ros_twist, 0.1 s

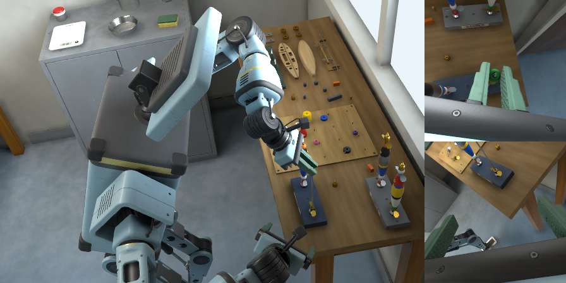R 418 -276 1071, 27 75 -60, 83 -50 -26, 110. L 502 -60 1088, 61 -15 -78, -25 -97 -1, 16. Base. Camera 392 -972 2126, -12 71 -70, 99 1 -15

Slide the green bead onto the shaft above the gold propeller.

right_twist: {linear: {x: 0.000, y: 0.000, z: 0.000}, angular: {x: 0.00, y: 0.00, z: 0.00}}
right_gripper: {position: 0.110}
left_twist: {linear: {x: 0.001, y: 0.001, z: -0.187}, angular: {x: 0.00, y: 0.00, z: 0.00}}
left_gripper: {position: 0.013}
cmd_vel: {linear: {x: 0.000, y: 0.000}, angular: {z: 0.00}}
